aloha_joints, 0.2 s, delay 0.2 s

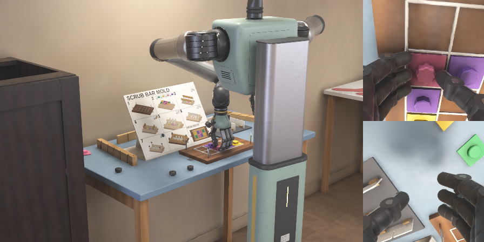R joints 100 64 -120 131 -71 -11 -11, 367 -301 970, 1 0 -100, -97 25 -1, 35, tips 0 -27 145, 23 25 146, 0 25 147, -23 25 146. L joints 83 0 -122 122 -66 -23 39, 251 5 879, 0 0 -100, 99 16 0, 28, tips 0 24 145, 23 -22 147, 0 -22 147, -23 -22 147. Torso joints 846. Base. Camera -1496 1323 1638, 81 -52 -28, -54 -84 -1
[1.449, -0.006, -2.125, 2.133, -1.151, -0.394, 0.683, 0.23, 0.000, 0.024, 0.145, 0.023, -0.022, 0.147, 0.000, -0.022, 0.147, -0.023, -0.022, 0.147, 1.743, 1.122, -2.091, 2.289, -1.243, -0.189, -0.195, 0.28, 0.000, -0.027, 0.145, 0.023, 0.025, 0.146, 0.000, 0.025, 0.147, -0.023, 0.025, 0.146, 0.846, 0.000, 0.000, 0.000]

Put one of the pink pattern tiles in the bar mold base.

[1.455, -0.006, -2.120, 2.140, -1.156, -0.390, 0.691, 0.28, 0.000, 0.028, 0.145, 0.023, -0.026, 0.147, 0.000, -0.026, 0.147, -0.023, -0.026, 0.147, 1.743, 1.121, -2.091, 2.290, -1.243, -0.189, -0.194, 0.28, 0.000, -0.027, 0.145, 0.023, 0.026, 0.146, 0.000, 0.026, 0.147, -0.023, 0.026, 0.147, 0.846, 0.000, 0.000, -0.001]
